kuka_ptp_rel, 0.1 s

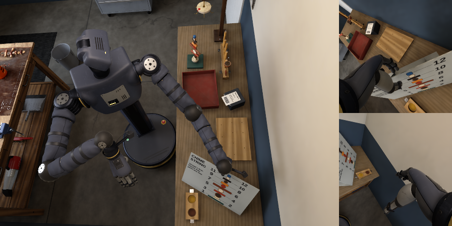R joints 93 31 -67 116 -115 105 -104, 497 -75 1362, 0 0 -100, 100 0 0, 96, tips 15 -12 123, 21 106 124, 4 106 125, -13 107 122, -28 104 102. L joints 60 19 -31 37 25 -101 132, 657 351 1046, 25 -29 -93, 61 -69 38, 33, tips 15 -23 124, 24 -71 125, 7 -71 125, -10 -40 66, -21 -39 60. Torso joints 923. Camera 783 125 2424, -39 7 -92, 43 90 -12

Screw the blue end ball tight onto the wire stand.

L: PTP_REL {A1 0.62, A2 -1.09, A3 -0.21, A4 -2.79, A5 -0.35, A6 1.77, A7 -0.23}
L: GRIP(24.9)
L: SET_thumb({thumb_x -1.0, thumb_y 9.6, thumb_z 3.0})
L: SET_index({index_x 0.7, index_y -3.8, index_z 1.0})
L: SET_middle({middle_x 1.0, middle_y -3.6, middle_z 2.0})
L: SET_ring({ring_x 0.0, ring_y 1.0, ring_z 1.0})
L: SET_little({little_x 0.0, little_y 0.0, little_z 1.0})
